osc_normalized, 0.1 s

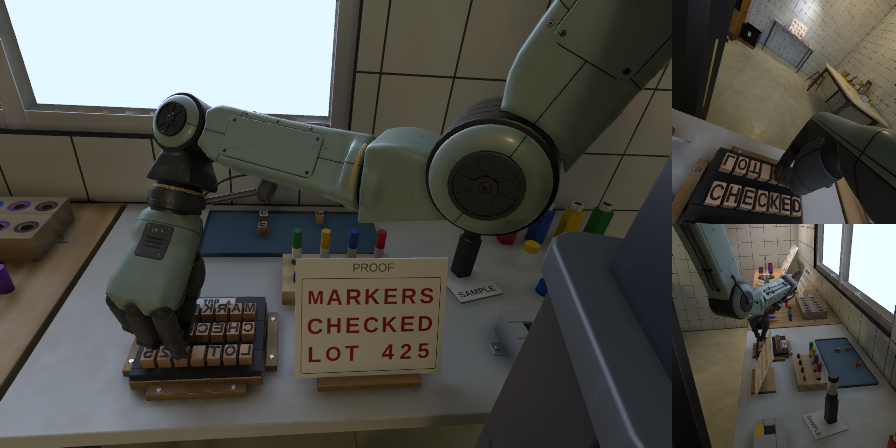R 63 435 60, 0 0 -100, -100 -1 0, 0, tips 18 51 148, 22 64 151, 8 54 76, -14 52 67. Base. Camera -239 199 470, 83 14 -54, 22 -97 8

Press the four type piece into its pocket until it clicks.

[-0.002, -0.002, 0.013, 0.000, 0.000, 0.000, 1.00, 0.000, 0.000, 0.000, 0.000, 0.000, 0.000, 0.000, 0.000, 0.000, 0.000, 0.000, 0.000, 0.000, 0.000, 0.000]
